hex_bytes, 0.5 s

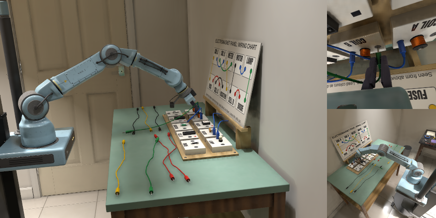R 143 430 1645, 56 83 6, -9 -1 100, 11. Base. Camera 1304, -1 25 97, 100 6 0

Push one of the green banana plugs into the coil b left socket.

82F80184F800800800FFF800800800
